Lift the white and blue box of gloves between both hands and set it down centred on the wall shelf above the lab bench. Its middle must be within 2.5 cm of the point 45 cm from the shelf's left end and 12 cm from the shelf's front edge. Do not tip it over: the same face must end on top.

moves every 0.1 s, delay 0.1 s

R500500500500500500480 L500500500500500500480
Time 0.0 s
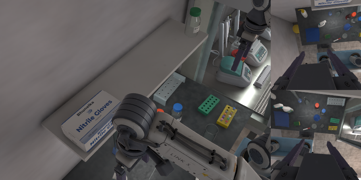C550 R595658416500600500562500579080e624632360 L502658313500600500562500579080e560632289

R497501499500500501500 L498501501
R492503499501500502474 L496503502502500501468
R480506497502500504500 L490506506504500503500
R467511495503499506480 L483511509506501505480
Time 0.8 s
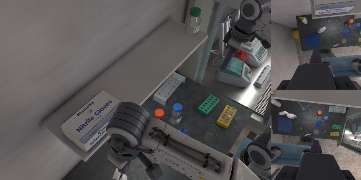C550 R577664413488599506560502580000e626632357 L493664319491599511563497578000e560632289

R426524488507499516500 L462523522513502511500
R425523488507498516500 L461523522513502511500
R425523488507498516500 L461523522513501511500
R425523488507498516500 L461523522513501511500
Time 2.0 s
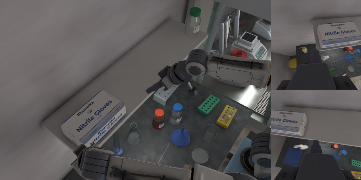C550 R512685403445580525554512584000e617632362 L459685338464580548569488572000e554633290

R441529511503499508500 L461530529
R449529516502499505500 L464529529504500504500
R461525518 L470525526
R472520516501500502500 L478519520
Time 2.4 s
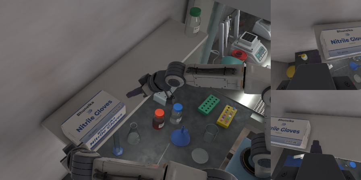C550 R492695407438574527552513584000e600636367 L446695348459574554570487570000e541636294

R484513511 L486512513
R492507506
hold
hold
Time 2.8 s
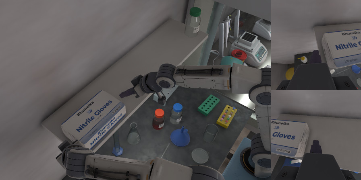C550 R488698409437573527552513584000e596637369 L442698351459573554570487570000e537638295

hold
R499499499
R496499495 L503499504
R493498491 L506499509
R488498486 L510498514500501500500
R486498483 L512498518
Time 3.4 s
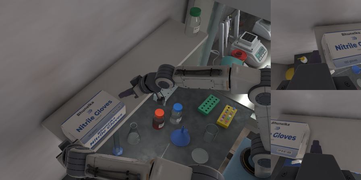C550 R487698408437573527552513585000e595638369 L443698352459573554570487570000e538638296

R486499483 L512498517
R488498485 L510499514
R492497490 L507497509
R495493494 L505493506
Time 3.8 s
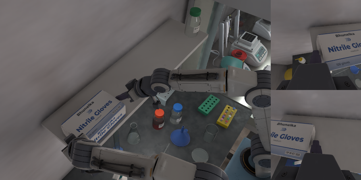C550 R483697403438573527552513584000e592639367 L446697357459573554570487570000e540637297

R497483497 L505483507
R500471501 L507471510
R504462508 L510463516
R508459514 L513460521
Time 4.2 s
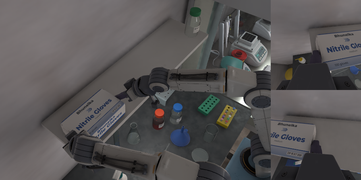C550 R483693404438574528553512584000e593639367 L447692359458573554570488571000e541637297

R508464514 L513465521
R507472511 L512473518
R503482505
L506491508
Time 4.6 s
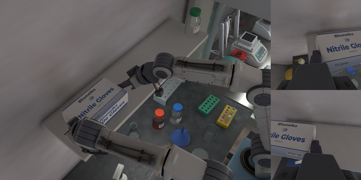C550 R485683409438574528553512584000e595638369 L450682364458574553570488571000e543637298

hold
hold
hold
hold
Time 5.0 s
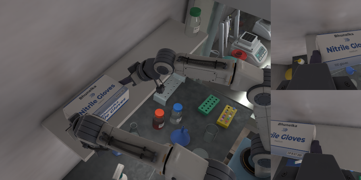C550 R486681409438574528553512584000e595638369 L450681364458574553570488571000e543637298

R500498501 L505498508
R504498507 L509498514
R510498519 L515498526
R517498530 L522498537
R524498543 L529499549
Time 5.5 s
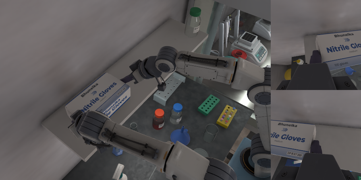C550 R489681414438574528553512584000e596638370 L453681370458573554570488571000e543637300

R529498552 L535499559
R533498558 L538499565
R535498561 L540498568
R535498562 L541498569
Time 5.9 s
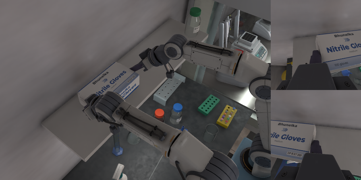C550 R498682432438574528553512584000e600637375 L463681387458574553570488571000e545637305

R535498563 L541498569
R535498563 L541498570
R535499563 L541499569
R534502561 L540503568
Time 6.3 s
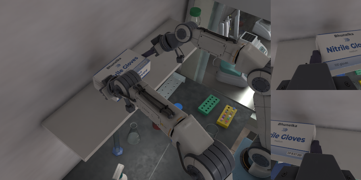C550 R509681452438574528553512584000e601639382 L474681407458574553570488571000e545640315

R533508558 L538509564
R528519550 L534520556
R522529540 L528529546
R515535527 L521535533
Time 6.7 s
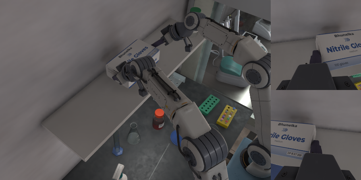C550 R519686469438573528553512584000e601642391 L484686424458574553570488571000e545645326

R509535516 L515535523
R504529507 L510528514
R501521501 L507520508
R499512498 L505511505
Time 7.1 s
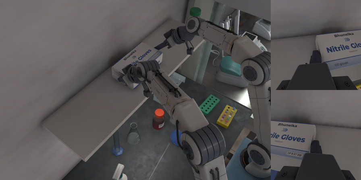C550 R522696474438573528553512584000e601644395 L486696429458574553570488571000e546647329

hold
hold
L503500503501500499500
hold
hold
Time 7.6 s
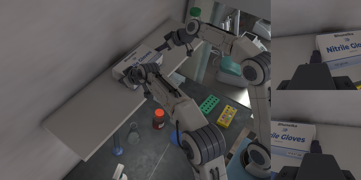C550 R522697474438573528553512584000e601644395 L487697429458573554570488571000e546647329

hold
R501500500 L500500500
R504500504 L498500496
R511498508 L495498488
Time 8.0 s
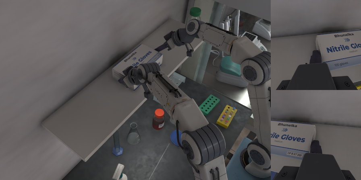C550 R522697474438573528552512584000e601644395 L486697429458573554570488571000e546647329

R519495510 L494495480
R528486503 L503486473
R534476491 L516477468
R540468480 L529468464
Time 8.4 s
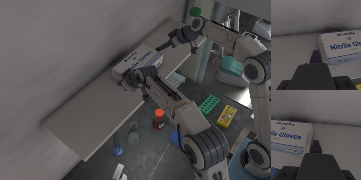C550 R529694476437573527552513584000e605642394 L487694422459573554570487570000e548643323

R545463474500500500540 L536464462500500500540
R547462471500500500540 L538462461500500500540
R547462471500500500540 L539462461500500500540
R543465473500500499540 L535465464499500500540
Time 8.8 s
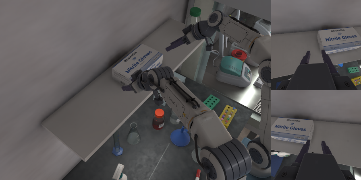C550 R543683468437573527552513584055e613636383 L498683410459573555570487570055e556636309

R537470477 L531470469
R528478483 L523478477
R519485488 L516485484
R511491493 L509491490
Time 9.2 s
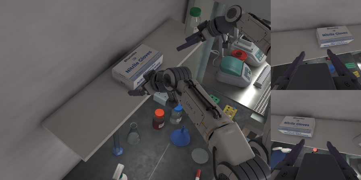C550 R553675461438573528552513584080e618634375 L506675402459573554570487570080e561633300

hold
hold
hold
hold
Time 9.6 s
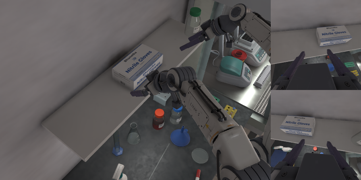C550 R554674461438573527552513584080e619634374 L507674401459573554570487570080e562633299

hold
hold
hold
hold
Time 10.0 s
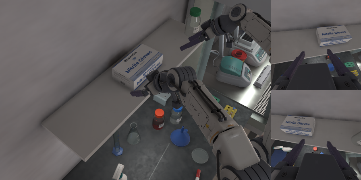C550 R554674461438573527552513584080e619634374 L507674401459573554570487570080e562633299

hold
hold
hold
hold
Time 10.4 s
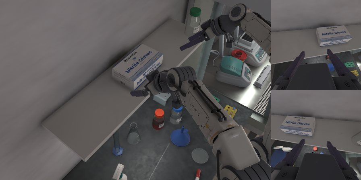C550 R554674461438573527552513584080e619634374 L507674401459573554570487570080e562633299

done
